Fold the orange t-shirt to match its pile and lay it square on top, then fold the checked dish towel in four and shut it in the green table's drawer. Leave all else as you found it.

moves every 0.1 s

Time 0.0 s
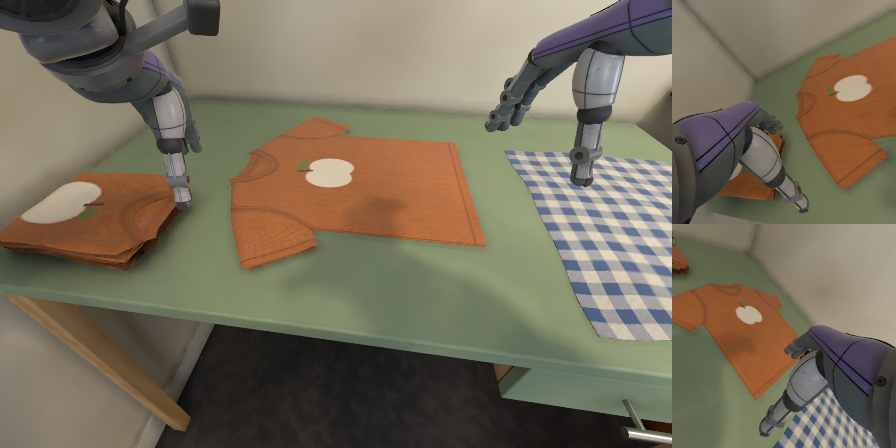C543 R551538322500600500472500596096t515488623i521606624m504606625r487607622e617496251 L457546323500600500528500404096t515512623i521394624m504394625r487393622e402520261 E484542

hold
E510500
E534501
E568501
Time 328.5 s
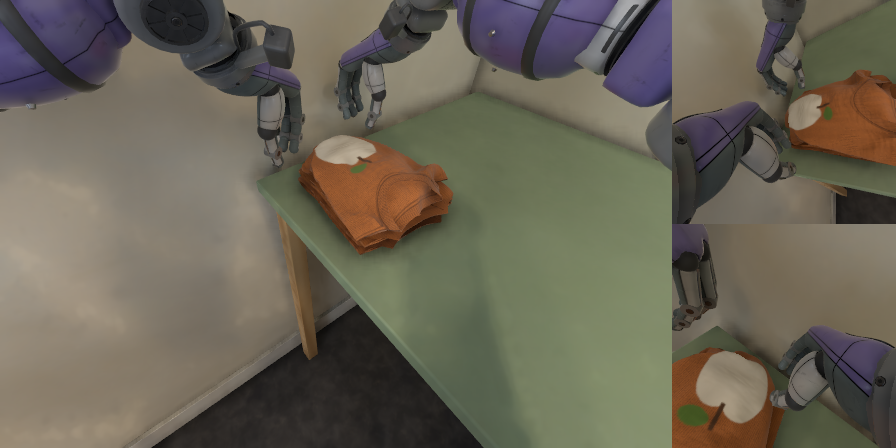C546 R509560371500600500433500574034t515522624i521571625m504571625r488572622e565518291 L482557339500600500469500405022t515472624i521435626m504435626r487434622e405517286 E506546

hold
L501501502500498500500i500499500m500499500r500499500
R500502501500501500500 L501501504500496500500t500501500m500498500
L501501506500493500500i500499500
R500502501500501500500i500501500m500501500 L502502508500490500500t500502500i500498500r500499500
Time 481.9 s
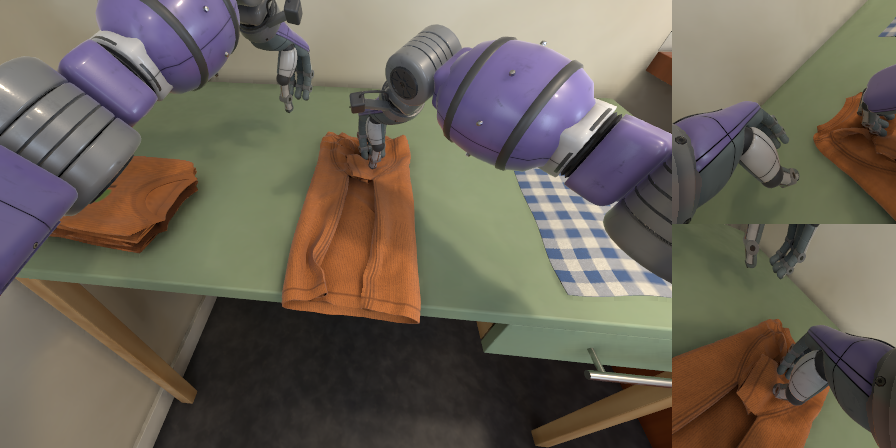C546 R515581371500600501475499597015t515532624i521562625m504562625r487557622e570540290 L480561390500600499463499407041t515481624i521425625m504424625r487424622e443532302 E506546

R501489500t500496500i500504500m500504500r500508500 L506502500r500499500
R501482500500502500500t500494500i500506500m500506500r500509500 L509504500501498500500
R502479500500502500500i500504500m500504500r500507500 L511504499501498500500t500501500i500499500m500499500
R502480501500503500500t500495500i500505500m500504500r500507500 L512505499501498500500
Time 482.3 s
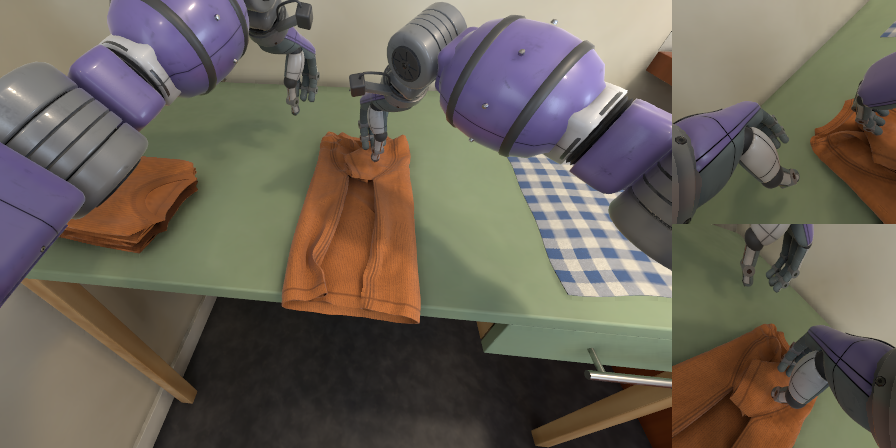C546 R516575371500600500477500597026t515527624i521567625m504568625r487567622e570537290 L484562390500600500465500406043t515482624i521424625m504424625r487423622e444533302 E506546

R504484502499504500500m500503500 L513506499
R507490504500505500500t500495500i500504500m500504500r500505500 L513508499
R512494507500506500500i500503500m500504500 L513509499
R518497511500507500500t500495500i500504500m500504500r500504500 L512509499
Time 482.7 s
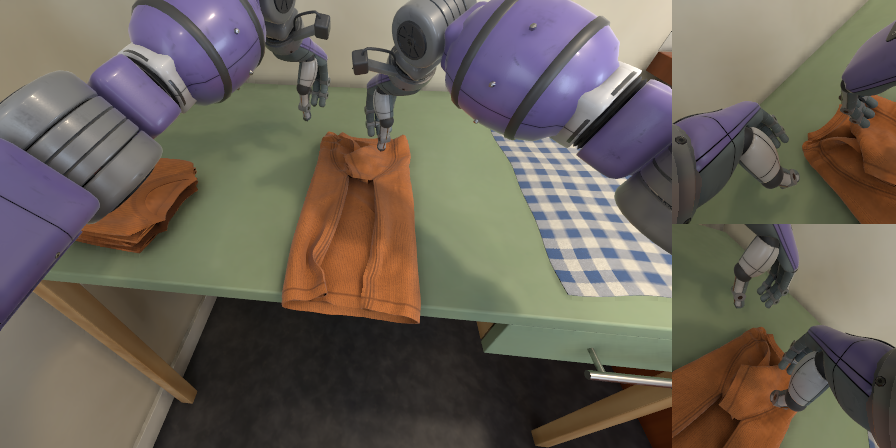C546 R519570373500600499484500599035t515522624i521572625m504572625r487573622e570534291 L489565390500600501466500406044t515483624i521424625m504424625r487423622e447535303 E506546

R522497515500508500500i500504500m500504500r500503500 L512509498
R523498517500508500500t500497501r500503500 L512509498
R520500516500507500500i500502500 L511509499
R516502514500505500500t500499500 L509508500
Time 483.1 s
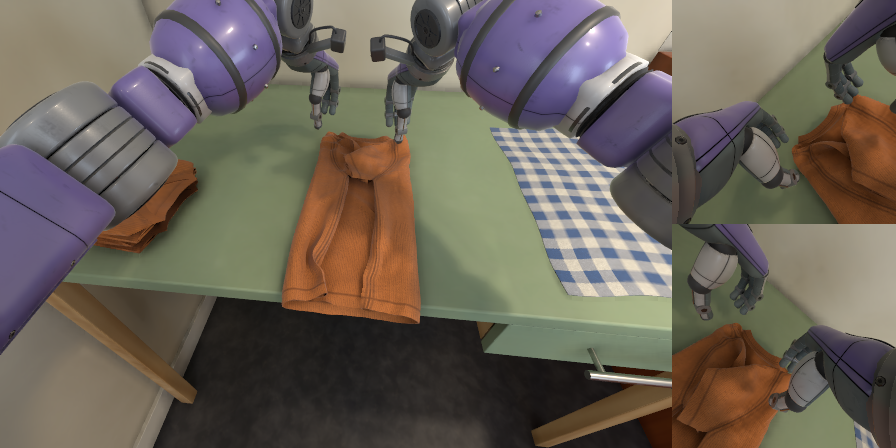C546 R528570379499600499495501600043t515518625i521576625m504576625r487576622e568533291 L494569389500600501466500406044t515483624i521424625m504424625r487423622e450537303 E506546

R513504512501504499500 L508507499
R509505509501503499500 L506505499
R506504506 L504503499
R503503503
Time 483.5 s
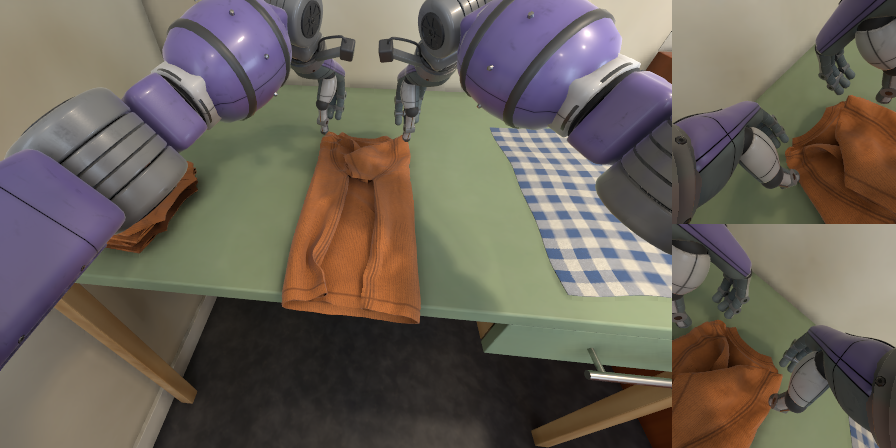C546 R532571383500600500499500600044t515517624i521576625m504576625r487577622e565533292 L496571389500600501466500406044t515483624i521424625m504424625r487423622e451538302 E506546

hold
hold
L500500501
hold
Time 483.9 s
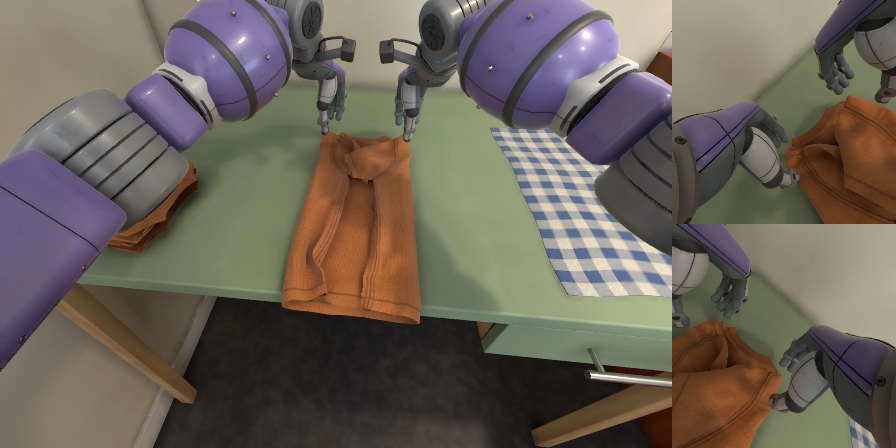C546 R532572383500600500499500600044t515517624i521576625m504576625r487577622e565533292 L496571389500600500466500406044t515483624i521424625m504424625r487423622e451538302 E506546

hold
B502500500
B512502500
B523504500
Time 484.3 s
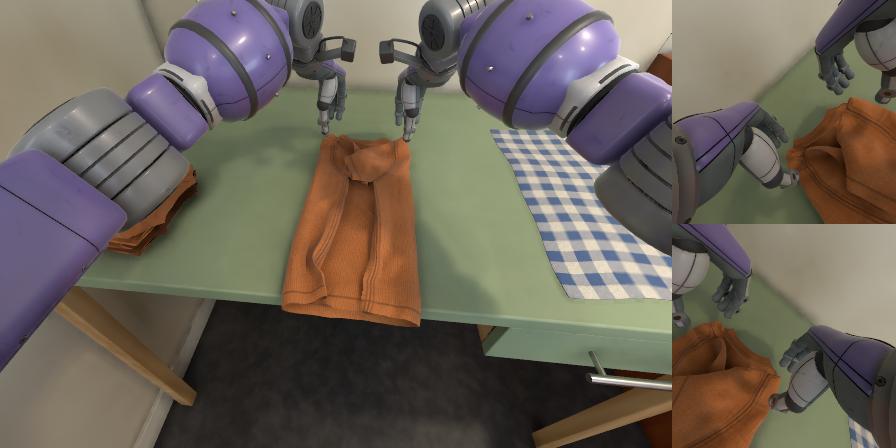C546 R532571384500600500499500600044t515517624i521576625m504576625r487577622e565533293 L497571389500600501466501406044t515483624i521424625m504424625r487423622e451538303 E506546

B527505500
B518503500
L500499498
hold
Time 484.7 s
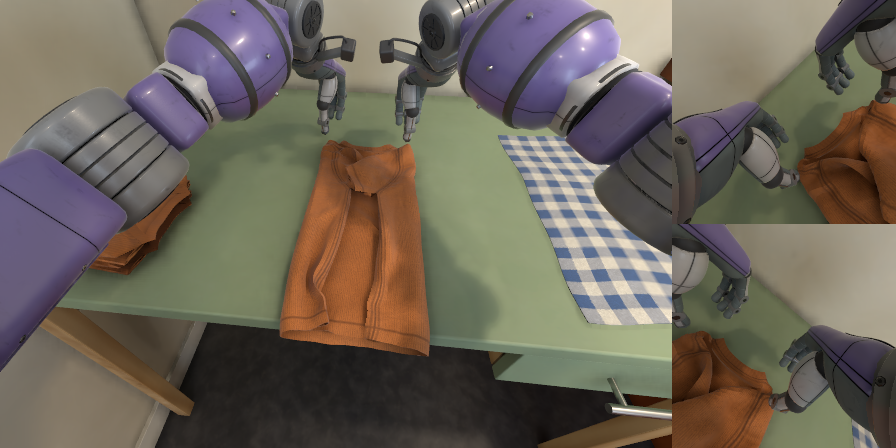C546 R532572383500600500499500600044t515517624i521576625m504576625r487577622e565533292 L497571389500600501466500406044t515483624i521424625m504424625r487423622e451538303 E506546

hold
hold
hold
hold
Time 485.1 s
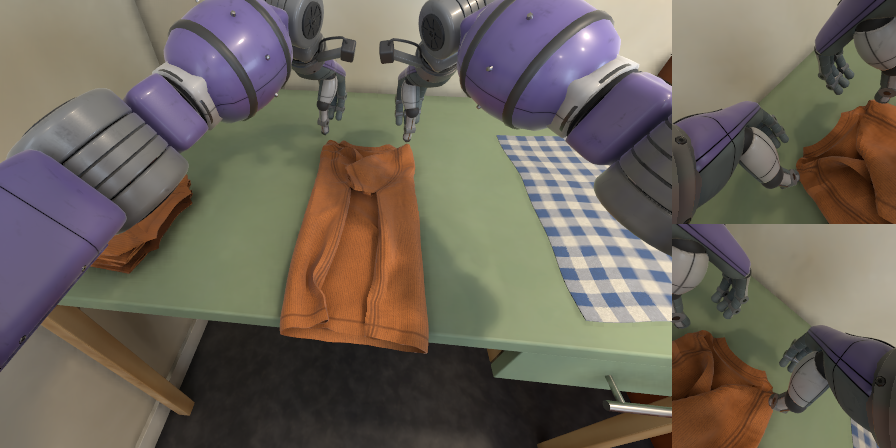C546 R532572383500600500499500600044t515517624i521576625m504576625r487577622e565533292 L496571389500600501466500406044t515483624i521424625m504424625r487423622e451538302 E506546

R500501499 L500501499
R500504500499500500500 L500504500499500500500
R500507500 L501508500
R499509500499500500500 L502509500498500501500
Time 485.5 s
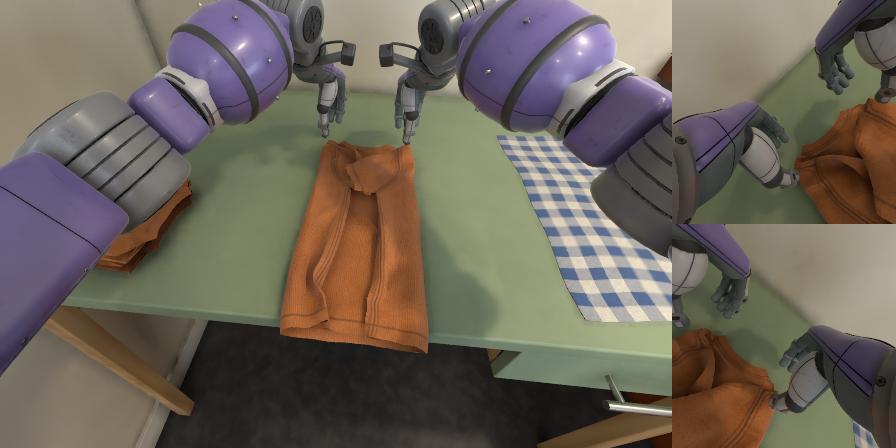C546 R532573383500600499499501600044t515517624i521576625m504576625r487577622e565533292 L497573389500600499466499406044t515483624i521424625m504424625r487423622e452538302 E506546

R499510499498500500500 L502510499498500501500
R500511499 L502510500498500501500
R500510499498500500500 L501511500
R500509500 L501510500498500500500
